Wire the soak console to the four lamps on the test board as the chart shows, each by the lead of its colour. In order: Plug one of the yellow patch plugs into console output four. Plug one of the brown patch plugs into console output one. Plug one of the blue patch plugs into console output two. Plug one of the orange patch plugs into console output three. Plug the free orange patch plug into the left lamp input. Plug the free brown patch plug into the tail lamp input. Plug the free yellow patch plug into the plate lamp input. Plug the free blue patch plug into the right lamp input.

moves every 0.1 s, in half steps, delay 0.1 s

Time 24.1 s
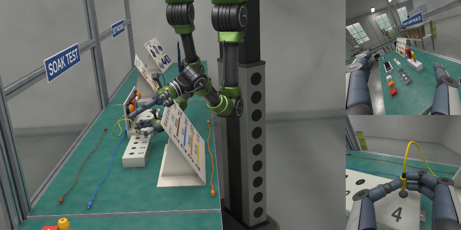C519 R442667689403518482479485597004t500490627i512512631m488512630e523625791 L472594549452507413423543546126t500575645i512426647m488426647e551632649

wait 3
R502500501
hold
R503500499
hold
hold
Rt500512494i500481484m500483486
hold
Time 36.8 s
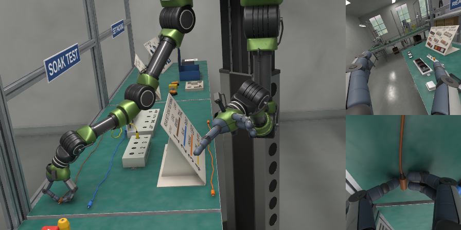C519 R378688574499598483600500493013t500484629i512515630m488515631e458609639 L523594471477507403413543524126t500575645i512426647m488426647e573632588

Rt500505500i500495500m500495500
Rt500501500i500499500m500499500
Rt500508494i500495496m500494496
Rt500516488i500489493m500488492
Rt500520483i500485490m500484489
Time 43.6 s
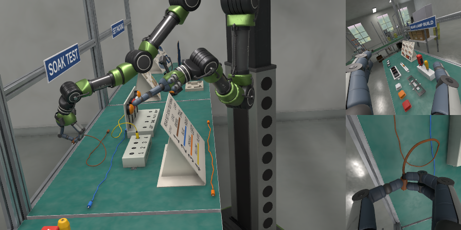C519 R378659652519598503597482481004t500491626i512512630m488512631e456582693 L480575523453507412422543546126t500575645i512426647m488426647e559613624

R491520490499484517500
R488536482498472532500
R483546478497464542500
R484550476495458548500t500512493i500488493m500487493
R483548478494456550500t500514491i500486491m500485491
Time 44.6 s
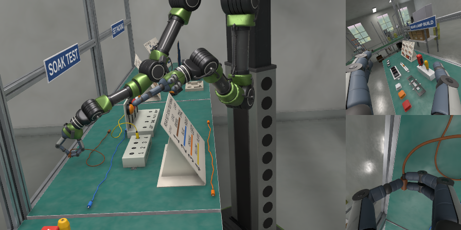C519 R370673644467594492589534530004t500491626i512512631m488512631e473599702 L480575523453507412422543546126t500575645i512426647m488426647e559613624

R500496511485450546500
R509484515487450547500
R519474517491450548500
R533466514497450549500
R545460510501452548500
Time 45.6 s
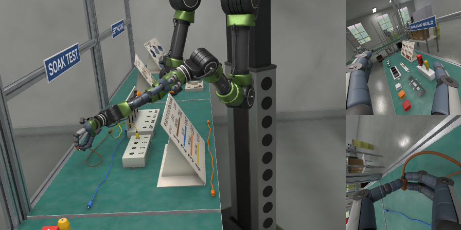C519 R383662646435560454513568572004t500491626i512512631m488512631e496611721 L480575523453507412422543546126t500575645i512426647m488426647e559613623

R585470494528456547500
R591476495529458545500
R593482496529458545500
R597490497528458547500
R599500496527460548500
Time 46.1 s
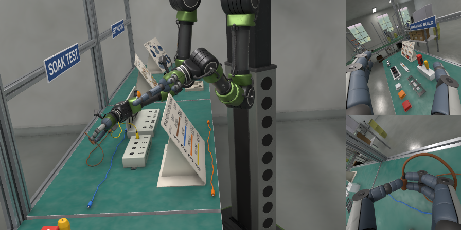C519 R401656645432549445468549581004t500491626i512512631m488512631e509614727 L480575523453507412422543546126t500575645i512426647m488426647e559613623

R603510498525460549500
R605520499522460551500
R608530500519460552500
R609538498518460551500
R602540500515462547500
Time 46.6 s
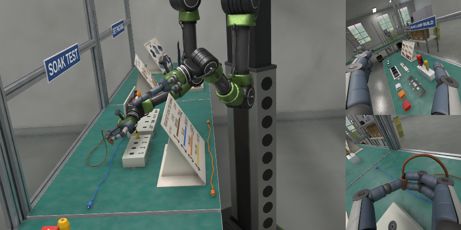C519 R420659644434536434436520574004t500491626i512512631m488512631e518614732 L480575523453507412422543546126t500575645i512426647m488426647e558613623

R589538501512466544500
R569532501508474534500
R549522501505482524500t500513492i500487492m500486492
R528512501t500511494i500489493m500488493
R513504501500494506500
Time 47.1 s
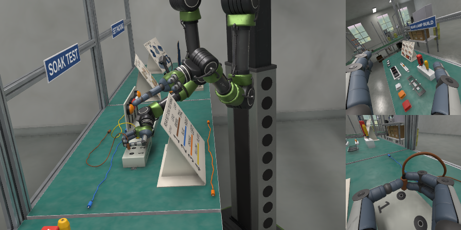C519 R439666644442523422419492558004t500491626i512512631m488512631e524613736 L480575523453507412422543546126t500575645i512426647m488426647e558613623

hold
R501498503500498500500
hold
hold
hold
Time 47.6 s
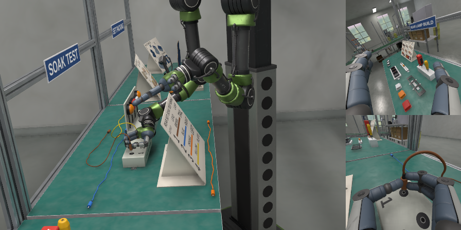C519 R439667644443522421418490556004t500491626i512512631m488512631e524613736 L480575523453507412422543546126t500575645i512426647m488426647e558613623

R500502500
R499506497498502499500
R499510497
R500514500
R502514501
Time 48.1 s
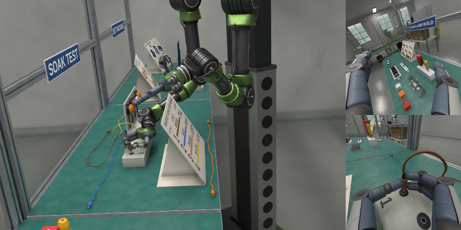C519 R439668643442522421418491557004t500491626i512512631m488512631e523613735 L480575523453507412422543546126t500575645i512426647m488426647e558613623

R502514501
R502516501
R503518503t500512493i500488493m500487493
R501520503t500513491i500486491m500486491
R503524503t500515490i500484490m500484491
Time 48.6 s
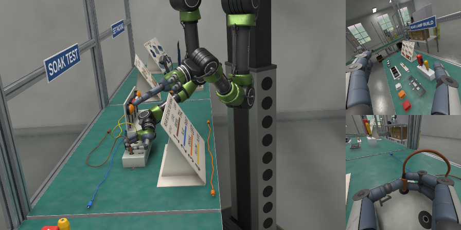C519 R439670643442521421418491557004t500491626i512512631m488512631e521613734 L480575523453507412422543546126t500575645i512426647m488426647e558613623

R503526503t500516489i500484489m500483490
R503526503i500484490
hold
R501520503501500498500
hold
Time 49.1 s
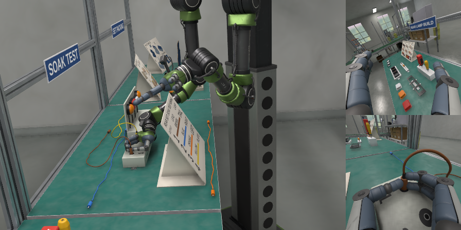C519 R439671643442520421418491557004t500491626i512512631m488512631e521613734 L481575523453507412422543546126t500575645i512426647m488426647e558613623

hold
hold
R499508502
R500498500
R498496499
hold
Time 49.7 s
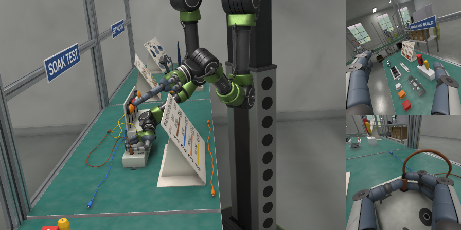C519 R439671643442522421418491557004t500491626i512512631m488512631e521614734 L480575523453507412422543546126t500575645i512426647m488426647e558613623

hold
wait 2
R498496499t500510493i500489493m500489492
Rt500498500i500500497m500499497
Rt500489504i500507500m500506500
Rt500488504i500508500m500508500
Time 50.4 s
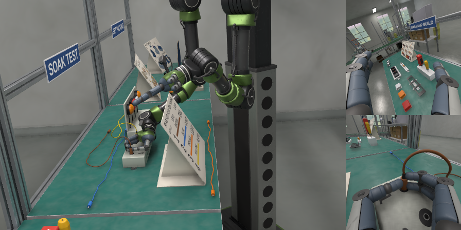C519 R439671643443522421418491557005t500490625i512513630m488513630e521614734 L480575523453507412422543546126t500575645i512426647m488426647e558613623

Rt500488504i500508501m500508501
R502498501t500495502i500504501m500504501
Rt500499500i500501500m500501500
hold
Rm500499500
hold
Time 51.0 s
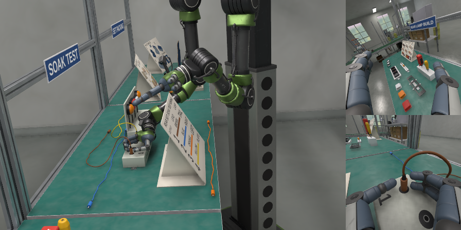C519 R439671643442521421418491557024t500479629i512520630m488520631e521614734 L480575523453507412422543546126t500575645i512426647m488426647e558613623

hold
R508496512
R517492522
R533486544
R540478560496502498500
R523454559489512489500
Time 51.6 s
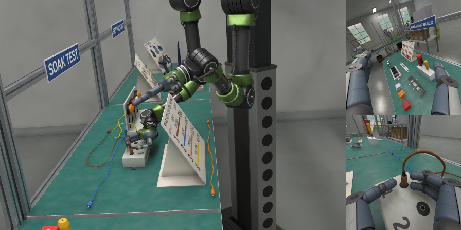C519 R442670647443522421418491557024t500479629i512520630m488519631e525613736 L480575523453507412422543546126t500575645i512426647m488426647e558613623

R496432546480524476500
R465418526471534466500
R443420511465538459500
R433428500464538457500
R432438497462538456500
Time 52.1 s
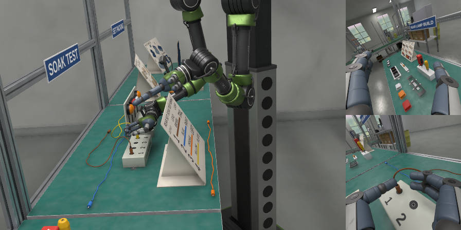C519 R436654655431523431434522572024t500479629i512520630m488519631e535611740 L480575523453507412422543546126t500575645i512426647m488426647e558613623

R431452499463538454500
R435464501465536455500
R438478504465536455500
R439488505466536453500
R442500508466536451500
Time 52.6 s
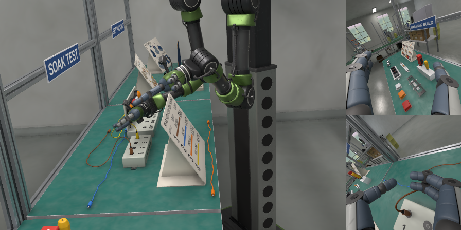C519 R422647655424532444468558575024t500479629i512520630m488519631e530612739 L480575523453507412422543546126t500575645i512426647m488426647e558613623

R443508511468536452500
R446516514469534450500
R446522514471534451500
R447528517472536449500
R448532519473536450500
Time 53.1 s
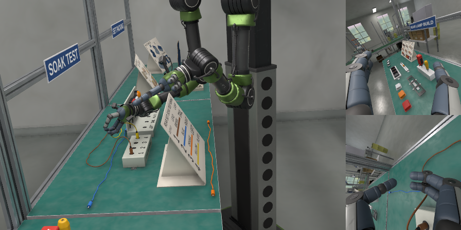C519 R410651657426548454512577562024t500479629i512520630m488519631e525613736 L480575523453507412422543546126t500575645i512426647m488426647e558613623

R448536521474536448500
R448538521477536447500
R448542521479538446500
R450540520483538447500
R461536514488530456500
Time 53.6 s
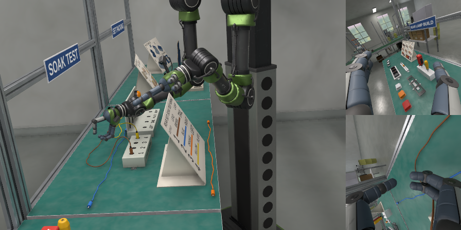C519 R400659661436566462552574542024t500479629i512520630m488519631e518614732 L480575523453507412422543546126t500575645i512426647m488426647e558613623

R472526510492524468500
R479518509495518476500
R482514507495516481500
R482514506494516478500
R475520503493522471500
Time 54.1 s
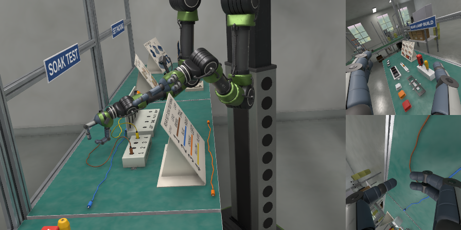C519 R394665663447578467573562528024t500479629i512520630m488519631e511614728 L480575523453507412422543546126t500575645i512426647m488426647e559613623

R470528498491528459500
R465530490491534450500
R468530482493536445500
R472524469495536444500
R479520457498534443500
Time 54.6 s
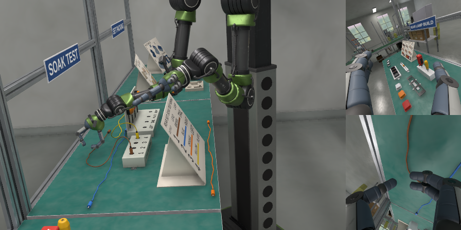C519 R387672660470591472595532504024t500479629i512520630m488519631e495611719 L480575523453507412422543546126t500575645i512426647m488426647e558613623

R487512443502534444500
R496508433504534443500
R508502425507534448500
R516498422509534454500
R522494433510530465500
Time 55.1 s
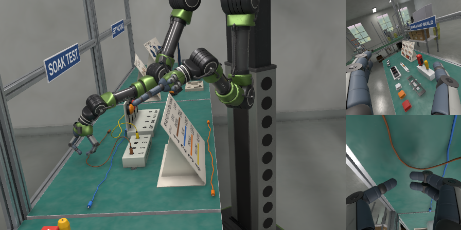C519 R387675648499597477598497483024t500479629i512520630m488519631e477602706 L480575523453507412422543546126t500575645i512426647m488426647e559613623

R523490447509524473500
R518492468507514483500
hold
hold
hold
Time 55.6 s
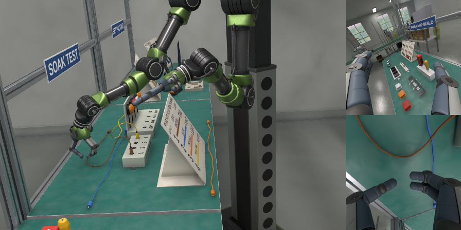C519 R390674639511598482594484469024t500479629i512520630m488519631e467592694 L480575523453507412422543546126t500575645i512426647m488426647e559613624

hold
hold
B502503503
B508511513
B517523528
B526535542
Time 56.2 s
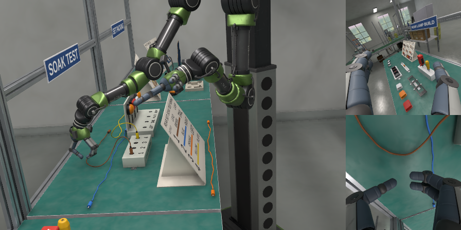C519 R391674633512598482594483472024t500479629i512520630m488519631e466592685 L484574519455507411421543543126t500575645i512426647m488426647e560613618

B531544551
B533547555
B532545553
B527538546
B519527533
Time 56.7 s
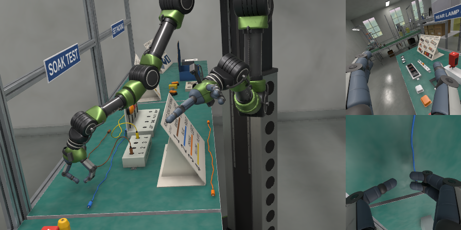C519 R401675572515598486598484490024t500479629i512520630m488519631e465592640 L514577477472508404414543528126t500575645i512426647m488426647e570613592

B510513518
hold
hold
hold
hold
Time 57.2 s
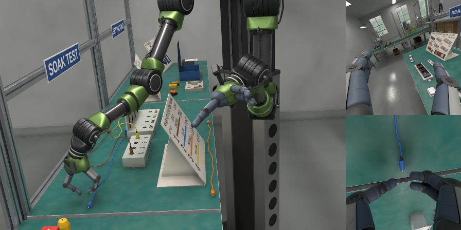C519 R406674561515598485598484494024t500479629i512520630m488519631e466592634 L522575472476507403413543524126t500575645i512426647m488426647e573613589

hold
hold
hold
hold
hold
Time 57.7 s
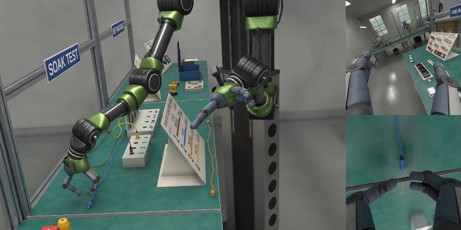C519 R406674560515598486599484494024t500479629i512520630m488519631e466592633 L523576470477507403413543524126t500575645i512426647m488426647e572613588

R500498504
hold
hold
R502502501
R506514507500500506500
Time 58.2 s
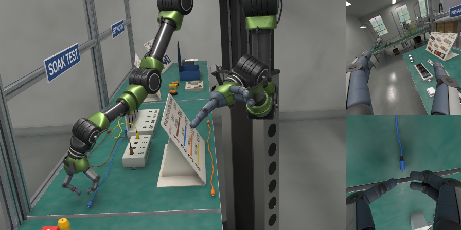C519 R406674560515598486598484494024t500479629i512520630m488519631e466592633 L522576471477507403413543524126t500575645i512426647m488426647e572613588

R512530514497502512500
R516544520497502516500
R515548517497502518500
R512550514496502520500
R508546506497502518500
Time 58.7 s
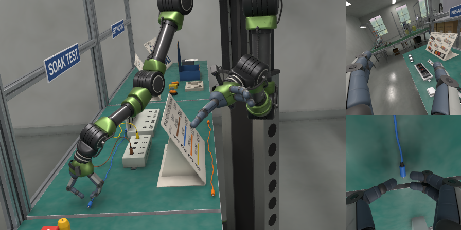C519 R408681562506599484600493493024t500479629i512520630m488519631e470596636 L523575471477507403413543524126t500575645i512426647m488426647e572613588

R505538504496502514500
R501526503
R501514503
R501506503
hold
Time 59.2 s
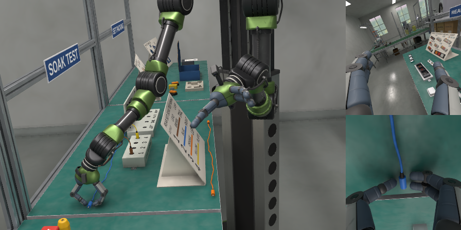C519 R408688563499598482600500492023t500479629i512520630m488519631e471596636 L522575471477507403413543524126t500575645i512426647m488426647e572613588

hold
Ri500500501
hold
Rt500504501i500496501m500495500
hold
Rt500505501i500496501m500495500
Rt500505500i500495500m500495500
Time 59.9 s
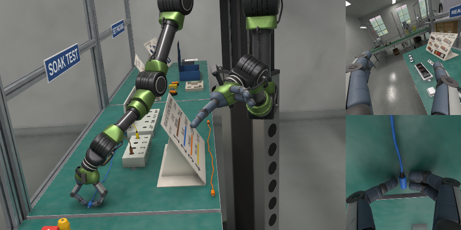C519 R408688563499598482600500492017t500482630i512517630m488516631e471596635 L523575471477507403413543524126t500575645i512426647m488426647e572613588

Rt500505500i500495500m500495500
Rt500505500i500495500m500495500
Rt500501500i500500501m500499499
Rt500508495i500495497m500494496
Rt500515488i500489493m500488492
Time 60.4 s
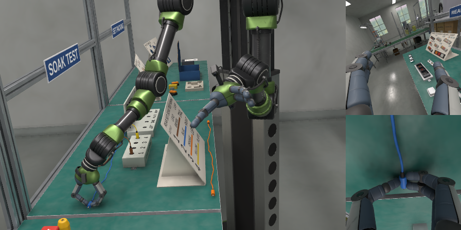C519 R408688563498598482600500492009t500486630i512513631m488512631e471596635 L523575471477507403413543524126t500575645i512426647m488426647e572613588

Rt500520484i500485491m500484490
R500496504502500496500t500518486
R500488504500500494500t500517488i500484491m500484490
R500476506499500487500t500515491i500485492m500485491
R498462506500500480500t500511495i500487493m500488493
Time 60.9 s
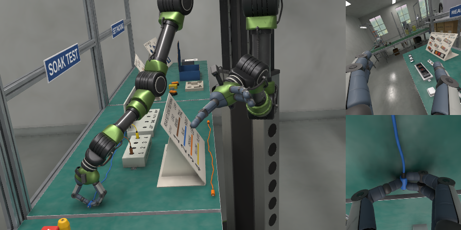C519 R408688563500599483600499492005t500490626i512513630m488511630e471596635 L522575471477507403413543524126t500575645i512426647m488426647e572613588

R497452507498498473500t500510495i500488493
R497446507499498471500
R500456506497498475500
R500472504
hold
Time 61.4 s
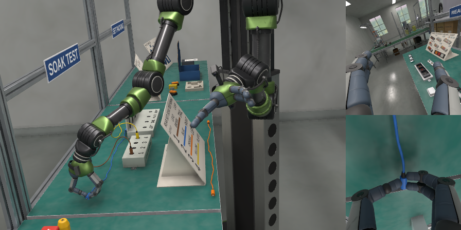C519 R408679564518597482598480493006t500489627i512513630m488511630e467595637 L522575471477507403413543524126t500575645i512426647m488426647e572613588

hold
hold
hold
R490478492507492505500
R481456479511482509500
R469426461518470514500t500510495i500487492
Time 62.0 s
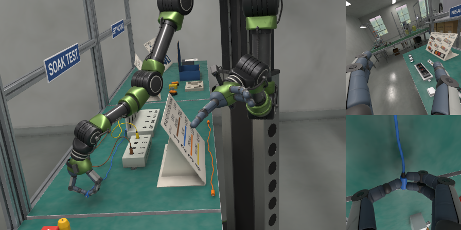C519 R408678564519597483598479494006t500489627i512513630m488511630e467595637 L522575471477507403413543524126t500575645i512426647m488426647e572613588

R463410454521464517500
R467410456521464517500
R473426467516472513500
R484454480510482508500
R492476492
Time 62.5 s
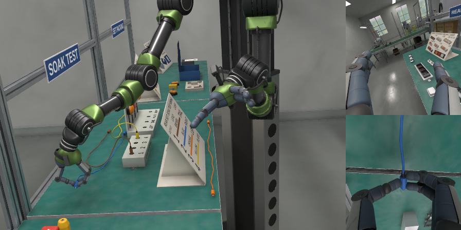C519 R401662555511599499598490514006t500489627i512513630m488511630e463586627 L522576471477507403413543524126t500575645i512426647m488426647e572613588

hold
hold
hold
hold
B496500497
